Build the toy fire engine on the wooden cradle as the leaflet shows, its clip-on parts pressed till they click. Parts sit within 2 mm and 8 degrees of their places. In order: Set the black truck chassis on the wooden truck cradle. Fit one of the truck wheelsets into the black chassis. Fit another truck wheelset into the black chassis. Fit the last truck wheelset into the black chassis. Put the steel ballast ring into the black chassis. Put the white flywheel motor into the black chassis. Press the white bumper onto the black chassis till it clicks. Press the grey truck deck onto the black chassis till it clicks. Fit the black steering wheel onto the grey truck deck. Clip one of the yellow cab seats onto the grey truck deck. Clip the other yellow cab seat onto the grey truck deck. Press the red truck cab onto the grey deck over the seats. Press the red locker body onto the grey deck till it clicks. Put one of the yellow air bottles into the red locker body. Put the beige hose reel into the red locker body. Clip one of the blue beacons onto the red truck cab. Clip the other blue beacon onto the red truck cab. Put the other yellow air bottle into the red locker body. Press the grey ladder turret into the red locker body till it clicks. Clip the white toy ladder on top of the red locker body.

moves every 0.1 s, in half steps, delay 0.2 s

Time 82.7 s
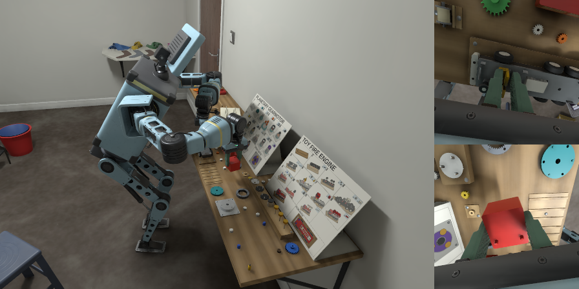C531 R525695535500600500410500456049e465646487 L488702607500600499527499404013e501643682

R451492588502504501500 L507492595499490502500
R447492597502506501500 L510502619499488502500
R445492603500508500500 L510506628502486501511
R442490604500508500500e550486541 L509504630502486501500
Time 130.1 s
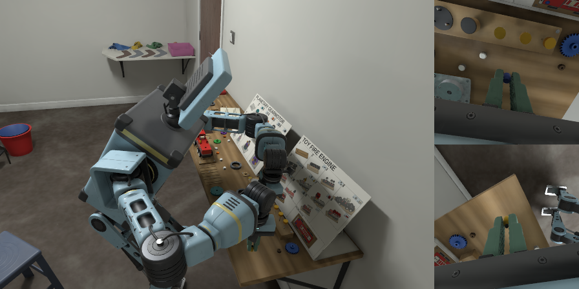C531 R536690409500600500400500501009e475642361 L556693462501600500524500403012e548645538

B499502506
B498506516
L501498503 B496509528
B495512539
B493516548
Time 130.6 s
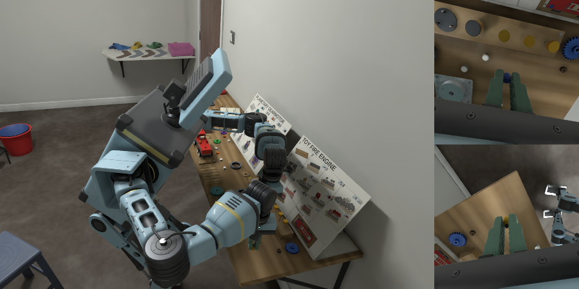C531 R538690414500600500400500498009e481642366 L556693468501600500527500404012e546645546

L500500500 B492519557
B491521564
B490522570
B489523574
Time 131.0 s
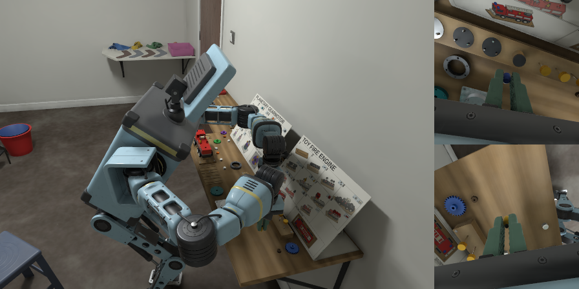C531 R549690440500600500402500482009e502642385 L559693496501600500542500409012e535645573

B488524577
B488524577
B489524575
B490523573
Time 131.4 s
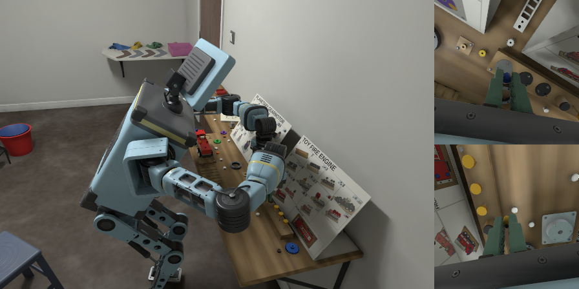C531 R557690479500600500408500460009e524642415 L554693536501600500562500421012e513645606

B490522569
B491520562
B492517554
B494514546
